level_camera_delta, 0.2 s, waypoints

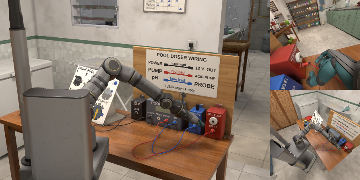R 325 620 1373, 56 58 59, 56 26 -79, 18, tips 14 18 91, 14 60 92, 5 37 62. Base. Camera 725, 0 31 95, 100 0 0

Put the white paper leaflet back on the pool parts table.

R441474526548534487501t500500500i500501500m500500500
